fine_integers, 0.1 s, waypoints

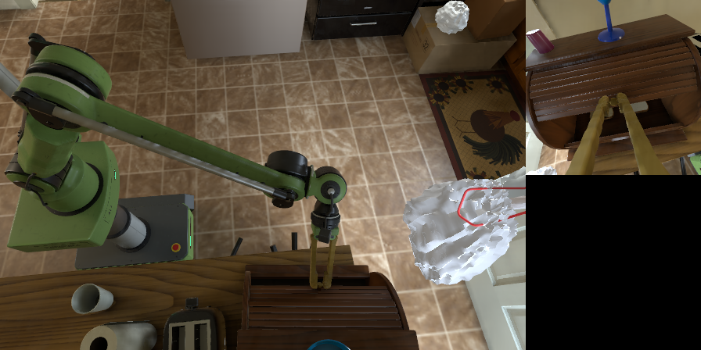R 815 -400 221, -9 -77 -63, -99 11 1, 14. Camera 655 -464 1035, 5 42 -91, 100 -10 1
81487,-39974,22095,15898,-17604,7409,1395

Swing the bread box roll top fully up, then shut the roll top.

81447,-41332,23020,16116,-17757,7280,912
